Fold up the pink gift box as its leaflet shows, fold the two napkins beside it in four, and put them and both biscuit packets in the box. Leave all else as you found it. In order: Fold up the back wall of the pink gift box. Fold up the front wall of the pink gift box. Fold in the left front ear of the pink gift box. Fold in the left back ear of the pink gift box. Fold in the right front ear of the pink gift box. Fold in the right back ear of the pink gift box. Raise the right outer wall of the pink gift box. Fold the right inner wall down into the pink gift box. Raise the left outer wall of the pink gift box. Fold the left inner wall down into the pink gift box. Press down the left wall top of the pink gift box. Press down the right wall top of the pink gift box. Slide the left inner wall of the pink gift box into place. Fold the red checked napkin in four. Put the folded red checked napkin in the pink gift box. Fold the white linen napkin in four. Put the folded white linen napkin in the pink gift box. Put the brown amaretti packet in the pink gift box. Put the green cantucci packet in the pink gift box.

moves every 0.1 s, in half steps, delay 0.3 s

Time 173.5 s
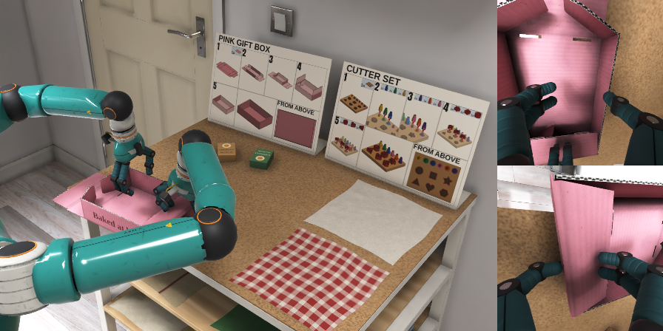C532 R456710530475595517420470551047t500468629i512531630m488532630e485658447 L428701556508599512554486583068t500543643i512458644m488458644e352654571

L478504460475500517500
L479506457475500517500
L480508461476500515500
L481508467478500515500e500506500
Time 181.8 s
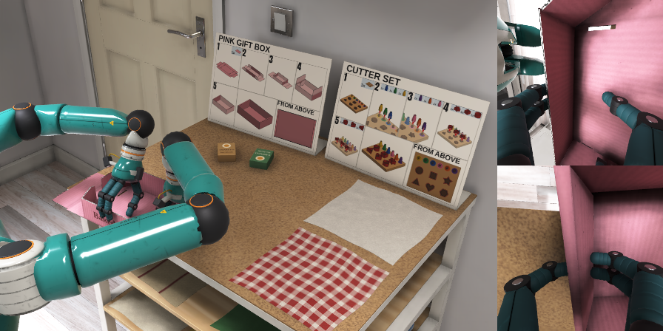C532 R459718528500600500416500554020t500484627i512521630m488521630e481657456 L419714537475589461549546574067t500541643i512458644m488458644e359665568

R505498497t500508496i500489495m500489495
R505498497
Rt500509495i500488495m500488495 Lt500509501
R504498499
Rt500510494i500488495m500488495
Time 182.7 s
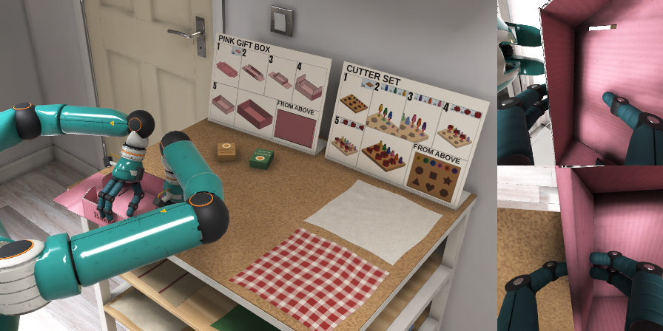C532 R459717527501600499416502554018t500485628i512520630m488520630e481657457 L419714537475589461549546574067t500542642i512458644m488458644e359665568

Lm500503500
hold
Rt500512492i500487494m500487494 Li500504500
L498514502497498505500
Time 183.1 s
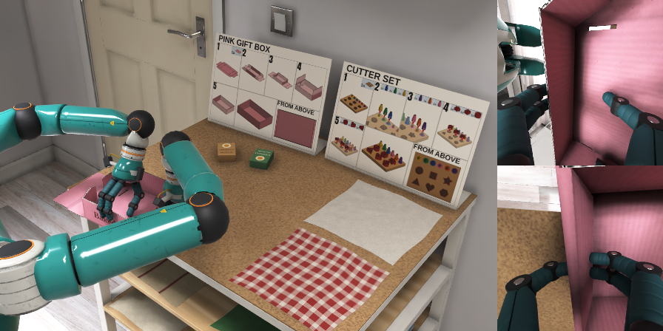C532 R459717527501600498416502554017t500485628i512519630m488519630e481657457 L419714537475589461549546574067t500542642i512458644m488458644e359665568

hold
Rt500513492i500488494m500488495
hold
Lt500508502
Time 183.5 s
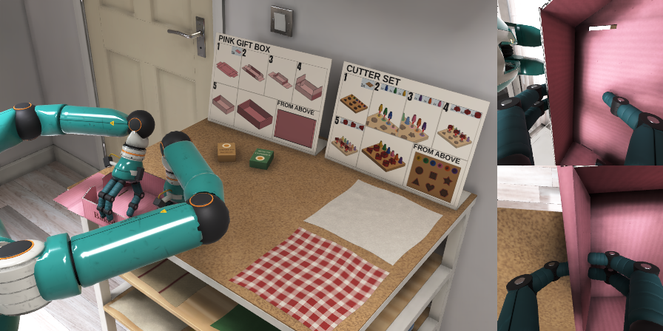C532 R460717527501600498416502554013t500486628i512517630m488517630e481657457 L419714537475589461549546574067t500542642i512458644m488458644e359665568

Li500504500
Rt500513491i500489495m500489495
Lm500504500
hold
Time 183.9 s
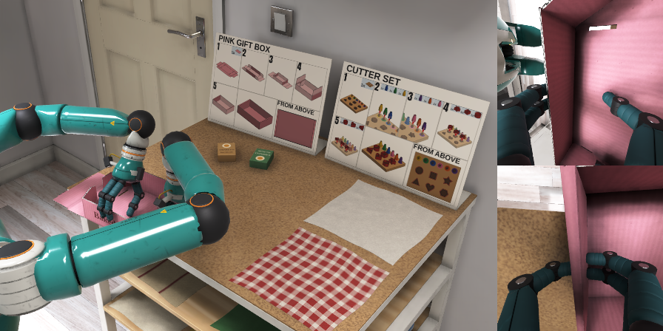C532 R460717527501600498416502554009t500488628i512514629m488514630e481657456 L419714537475589461549546574067t500542642i512458644m488458644e359665568

Rt500513492i500491496m500491496
Ri500491496
Rt500514491m500491496
Ri500490495 Lt500509501
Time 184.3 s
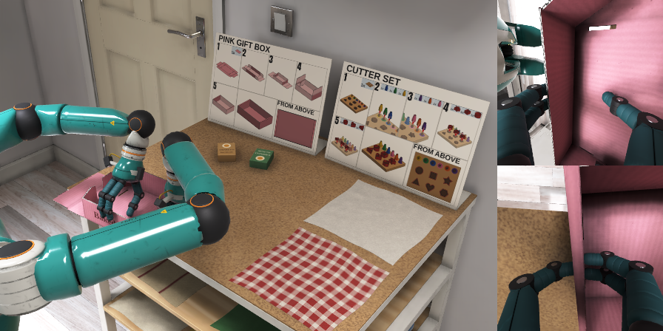C532 R460718527502600498416502554005t500490627i512511629m488511629e481657456 L419714537475589461549546574067t500541643i512458644m488458644e359665568

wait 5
Lt500509500
hold
R498500502
R500502500
R500504498
R502506498 Lt500508501
R502508498 Lm500503500
R502510498
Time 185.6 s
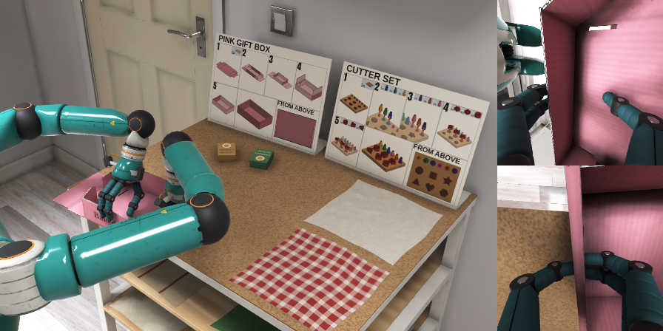C532 R460717527501600499416502554004t500490628i512511630m488511630e481657456 L419714537475589461549547574067t500542642i512458644m488458644e359665568

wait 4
Lt500508502i500503500
hold
hold
R502514498 Lt500508501i500503499
R502516498
R502518498 Lm500503499
R502522498 Lt500507501
R502524498
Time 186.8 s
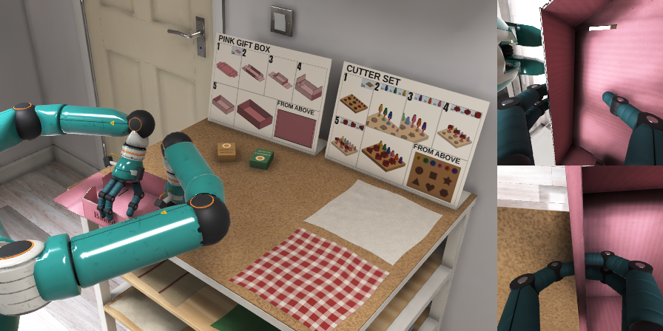C532 R460718527501600499416502554004t500490627i512512630m488512630e481657456 L419713537475589461549546574067t500542643i512458644m488458644e359665568

R502524498t500513491i500490496
R502524498t500512493i500488494m500488494
Lm500502500
hold
Li500502500
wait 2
R502516498e500498500
R500508498
R500504498 Lt500507501
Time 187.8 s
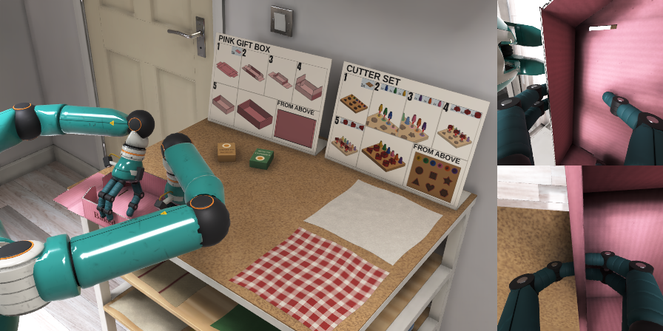C532 R460718527502600500416501554005t500490626i512512629m488512629e482657456 L419713537475589461549546574067t500542643i512458644m488458644e359665568

R500500498t500509495i500491496m500491496 Lt500507501
Rt500503498i500497498m500497498 Li500503500
R502500500t500499500i500501500m500501500
Rt500498500i500502500m500502500
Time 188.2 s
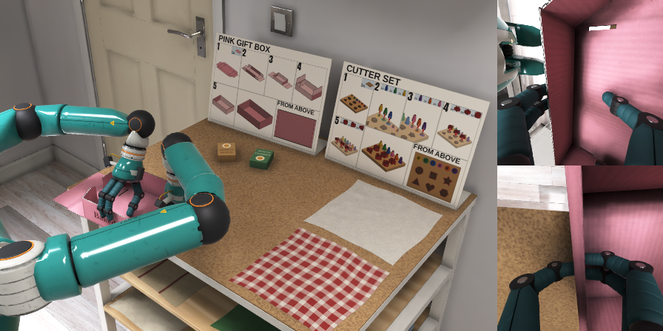C532 R460718527501600499416502554004t500490627i512512630m488512630e481656456 L419714537475589461549546574067t500541642i512458644m488458644e359666568

Rt500497500i500503500m500503500
Rt500496500i500504499m500504499 Lm500503500
Rt500489502i500510500m500510500
R500502500i500508500m500508500
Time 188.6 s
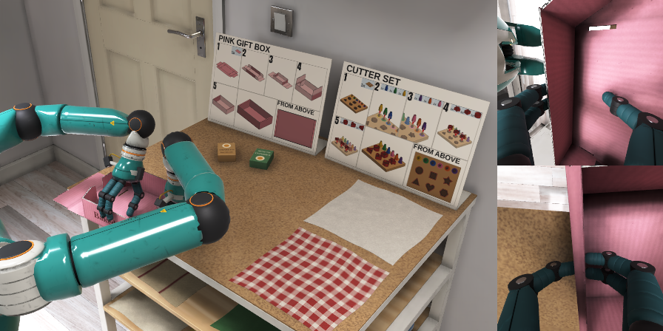C532 R460717527501600499416502554009t500488628i512514630m488514630e481656456 L419714537475589461549546574067t500541642i512458644m488458644e359665568

Ri500505501m500505501
Rt500497500
Rt500498500
Li500504500
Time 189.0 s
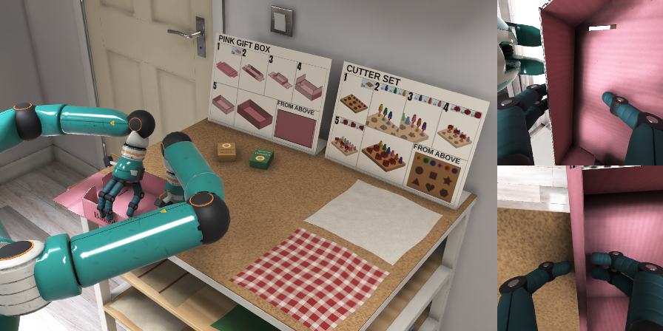C532 R460717526502600498416502554027t500478629i512522630m488522630e481656456 L419714537475589461549546574067t500541642i512458644m488458644e359665568

Lt500508501m500504500
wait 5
R502504502
hold
R500502502
hold
hold
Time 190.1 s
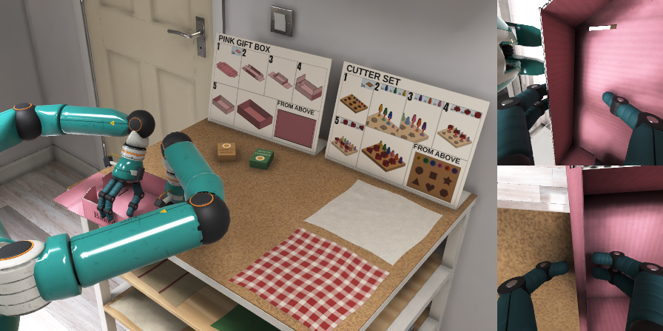C532 R460718526502600499416502554030t500476629i512523631m488523631e481656456 L419714537475589461549546574067t500542642i512458644m488458644e359665568

R502496502
R502490502
R502486502
R500484502500500502500
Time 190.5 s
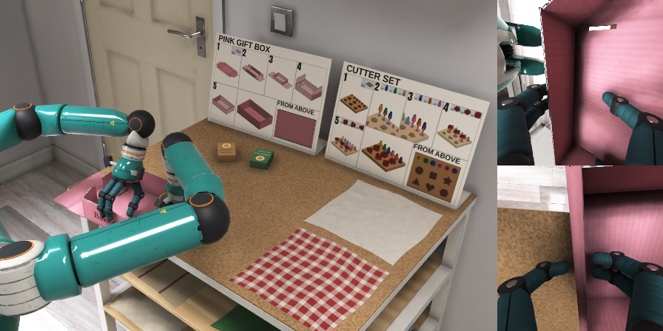C532 R460718526502600498416502554030t500476629i512523631m488523631e481656456 L419714537475589461549546574067t500542642i512458644m488458644e359665568

R501480504
R501478504
R500476502502500502500
R502474502 Lm500503499
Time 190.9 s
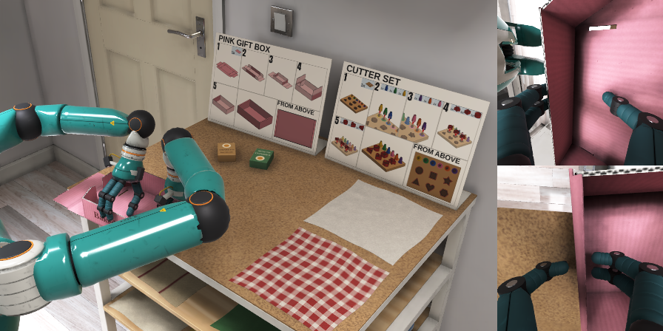C532 R460714526501600499416501554030t500476629i512523631m488523631e481655456 L419714537475589461549546574067t500542642i512458644m488458644e359665568

R504472501
R504472499
R509480496
R513488493
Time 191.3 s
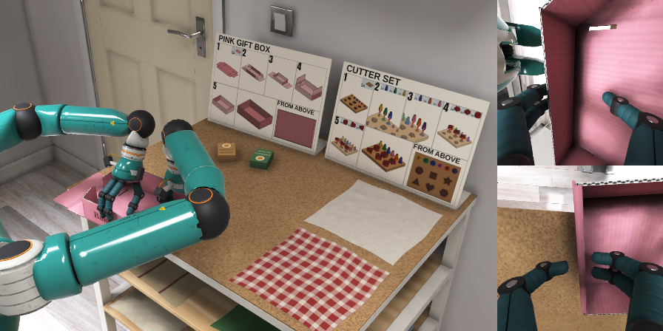C532 R461709527500600500416500554030t500476629i512523631m488523631e481653455 L419714537475589461549546574067t500542642i512458644m488458644e359665568

R515496493
R515502493
R509508496
R504512499
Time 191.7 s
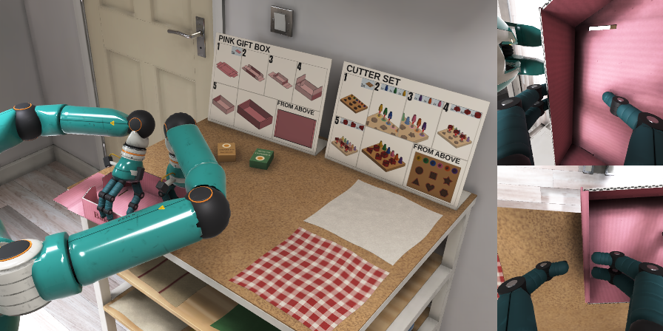C532 R463704525500600500416500554030t500476629i512523631m488523631e482651454 L419714537475589461549546574067t500542642i512458644m488458644e359665568

R502512500 Lm500503500
R502510502
R502512502m500501500 Lt500507500
R502514500i500501501 Li500503499
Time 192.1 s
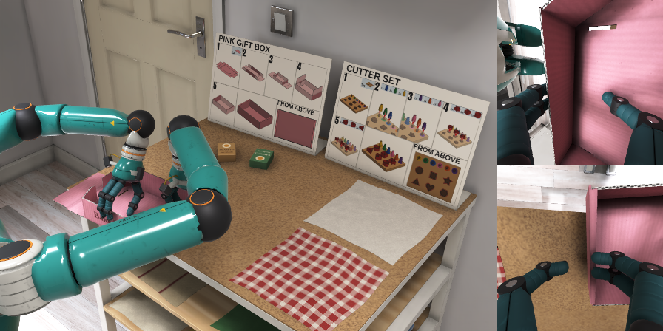C532 R464706525500600500416500554030t500476629i512523630m488523630e482652452 L419714537475589461549546574067t500542642i512458644m488458644e359665568

R504518499m500501501e500498500 Lm500503500
R504518499 Lt500507501
R504520499m500502503
R504522499i500502503
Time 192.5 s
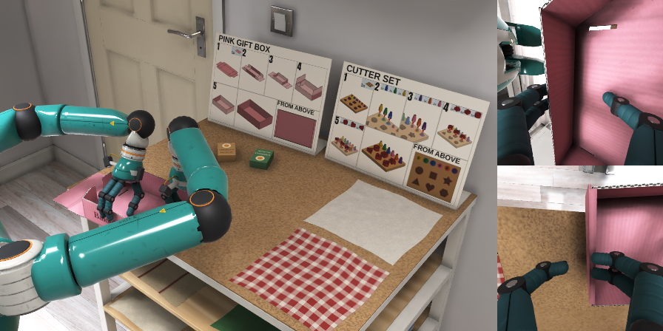C532 R464706525500600501416499554029t500476629i512522629m488522629e482652452 L419714537475589461549546574067t500542642i512458644m488458644e359666568

hold
Ri500503504m500503504 Li500502500
Rm500504504 Lt500506502
Ri500504505m500504505
Rm500505505
Ri500505505
Ri500505505m500505505 Li500502500
Rm500506505
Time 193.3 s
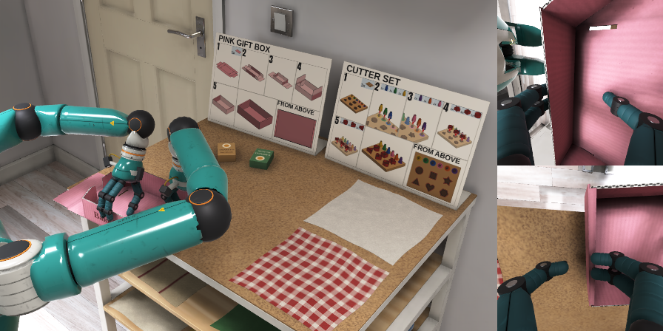C532 R464706525499600501416499554029t500476629i512522629m488521629e482651452 L419714537475589461549546574067t500542642i512458644m488458644e359666568

R504520499i500505505
R502504500498494498500i500506505m500506505
R500486502498488498500i500506505m500506505 Li500502501m500502501
R496478503498484498500i500505504m500506504 Lt500506501
R495478505500484498500t500499500i500501500m500502500 Lm500503500
R497488505502482500500i500498497m500498497 Li500503500
